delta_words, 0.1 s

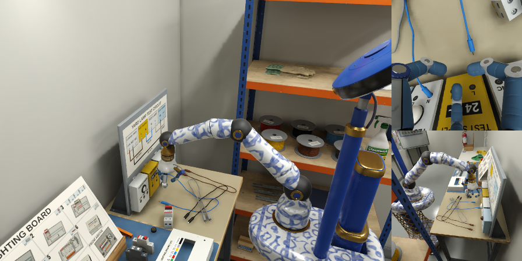R -124 905 1197, -4 100 9, -93 -1 -36, 34, tips 0 -25 133, 22 13 132, -22 13 133. Base. Camera 1013, 1 46 89, 100 -1 0

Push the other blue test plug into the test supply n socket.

R left 3 down 18 near 20 tipnear 4 cw 9 tipright 1 open 1t500500500i501500500m501500500 B500500500
